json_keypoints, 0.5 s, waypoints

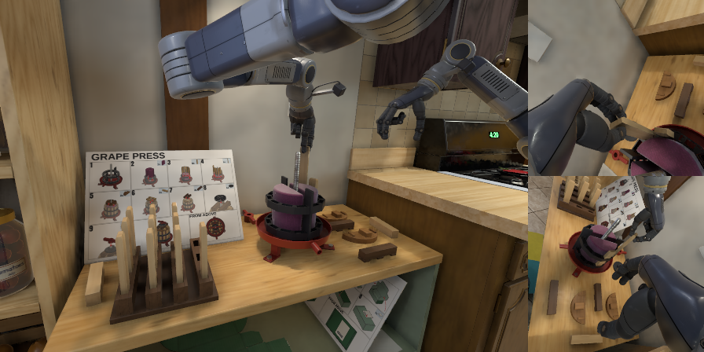R 387 -210 343, 0 0 -100, 50 87 0, 69, tips 15 4 124, 24 89 126, 6 88 125, -10 40 66, -21 39 59. L 541 4 289, 4 -1 -100, -75 66 -3, 7, tips 14 -34 124, 24 -55 125, 6 -56 125, -10 -43 56, -22 -42 51. Base. Camera -131 421 383, 90 -38 -23, -38 -92 4
{"right": {"points": [387.2, -209.9, 462.7, 365.3, -248.9, 342.7, 409.5, -171.4, 342.7], "thumb": [14.7, 4.4, 124.2], "index": [23.9, 88.9, 125.6], "middle": [6.2, 88.4, 125.2], "ring": [-9.8, 39.9, 66.0], "little": [-21.0, 39.5, 59.5]}, "left": {"points": [536.1, 4.7, 409.1, 530.5, 12.5, 288.7, 550.7, -5.0, 289.6], "thumb": [13.8, -33.6, 123.8], "index": [23.8, -54.6, 125.5], "middle": [6.2, -56.1, 125.3], "ring": [-10.2, -42.8, 56.1], "little": [-21.8, -41.6, 51.1]}, "base": [0.0, 0.0, 0.000]}

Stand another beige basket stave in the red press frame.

{"right": {"points": [387.1, -209.8, 462.7, 365.2, -248.9, 342.8, 409.5, -171.4, 342.6], "thumb": [14.6, 4.4, 124.3], "index": [23.9, 89.4, 125.6], "middle": [6.1, 88.6, 125.2], "ring": [-9.9, 40.0, 65.7], "little": [-20.7, 39.5, 59.5]}, "left": {"points": [536.6, 4.6, 365.3, 533.6, 10.3, 245.0, 548.7, -2.8, 245.7], "thumb": [15.8, -52.0, 117.2], "index": [21.5, -44.4, 121.5], "middle": [6.1, -48.0, 121.5], "ring": [-10.6, -42.4, 55.8], "little": [-21.4, -41.6, 51.0]}, "base": [0.0, 0.2, 0.000]}
